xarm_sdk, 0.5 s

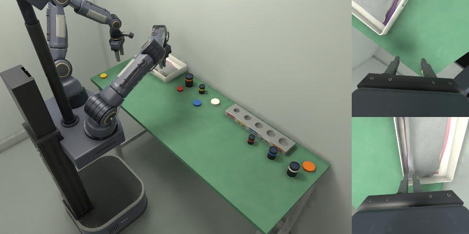R 578 14 940, 3 0 -100, 100 2 3, 12. L 442 244 954, 0 0 -100, -79 -61 0, 58. Base. Camera -307 -1140 2002, 45 53 -72, 75 -66 -2
right.set_servo_cartesian([578.5, 13.6, 939.7, 178.2, -0.1, 91.2])
right.set_gripper_position(93)
left.set_servo_cartesian([441.6, 243.7, 953.7, -179.9, 0.0, -52.4])
left.set_gripper_position(451)
base.move(0.0, 0.0, 0.0)

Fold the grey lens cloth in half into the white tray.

right.set_servo_cartesian([582.4, 11.8, 928.9, 179.2, 0.1, 91.3])
left.set_servo_cartesian([392.6, 252.6, 945.0, -180.3, 0.2, -35.5])
